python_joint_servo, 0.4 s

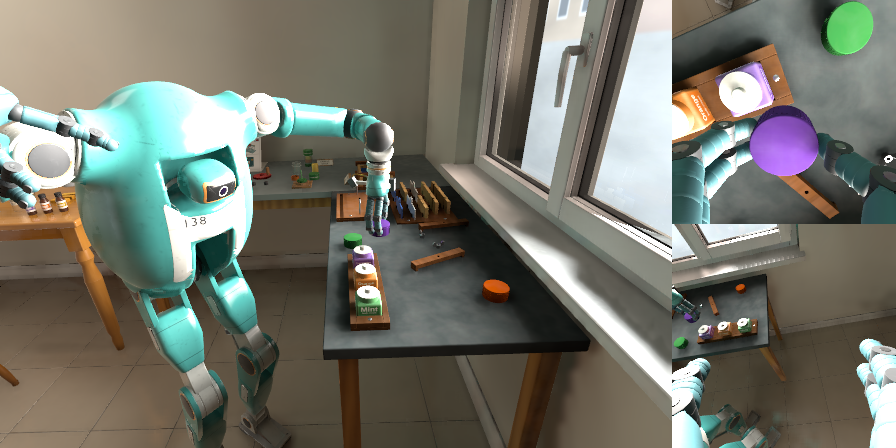R joints 10 81 59 139 115 -81 114, 319 -265 427, 57 52 -64, 59 -80 -12, 126, tips 0 -75 146, 12 74 147, -12 74 147. L joints 31 79 -18 124 -101 93 152, 360 353 116, 0 0 -100, -28 96 0, 47, tips 0 33 145, 12 -30 147, -12 -30 147. Torso joints 455. Base. Camera 851 -380 523, -60 68 -41, 76 64 -5
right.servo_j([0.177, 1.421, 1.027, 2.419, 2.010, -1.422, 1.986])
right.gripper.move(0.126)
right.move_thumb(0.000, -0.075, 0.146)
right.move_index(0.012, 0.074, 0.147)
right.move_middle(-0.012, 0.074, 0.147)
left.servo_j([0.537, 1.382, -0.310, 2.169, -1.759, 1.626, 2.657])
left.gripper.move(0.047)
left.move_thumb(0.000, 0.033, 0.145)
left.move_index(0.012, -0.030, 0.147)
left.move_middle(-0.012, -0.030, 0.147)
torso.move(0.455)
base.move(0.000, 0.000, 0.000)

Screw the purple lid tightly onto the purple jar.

right.servo_j([0.177, 1.420, 1.027, 2.419, 2.010, -1.422, 1.985])
left.servo_j([0.556, 1.360, -0.329, 2.195, -1.772, 1.642, 2.709])
left.gripper.move(0.032)
left.move_thumb(0.000, 0.006, 0.136)
left.move_index(0.012, -0.008, 0.140)
left.move_middle(-0.012, -0.009, 0.140)
